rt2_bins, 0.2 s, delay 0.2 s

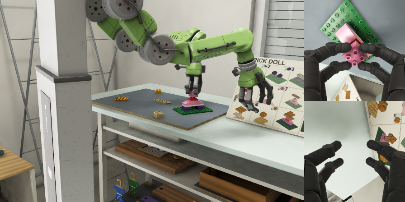R 523 -277 122, 39 -7 -92, 92 -4 40, 44, tips 18 -30 147, 18 30 146, -18 30 146, -18 -30 146. L 493 70 90, 1 -1 -100, 77 64 0, 11, tips 19 15 130, 18 -13 131, -18 -12 131, -18 14 131. Base. Camera -381 -1041 416, 49 83 -25, 86 -50 2

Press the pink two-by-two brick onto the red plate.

0 128 128 128 128 128 128 166 128 128 128 128 128 128 128 128 128 128 128 128 128 128 126 128 128 128 255 128 128 128 128 128 128 128 128 128 128 128 128 128 128 128
